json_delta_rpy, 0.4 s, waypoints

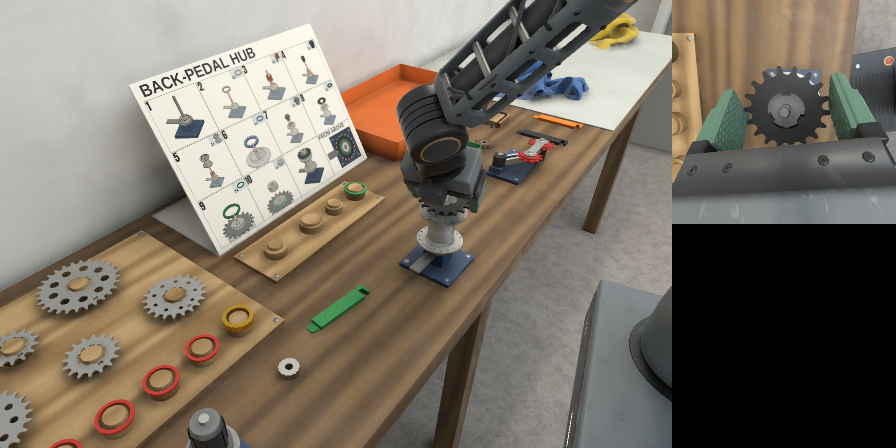R 409 -123 137, -1 -58 -81, -100 2 0, 78. Camera 256 519 548, 38 -71 -59, -89 -46 -2

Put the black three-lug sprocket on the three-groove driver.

{"arm": {"position": {"x": 2.4, "y": -1.7, "z": -2.1}, "rotation": {"roll": 0.1, "pitch": 0.1, "yaw": 0.0}, "grip": 0.69}}
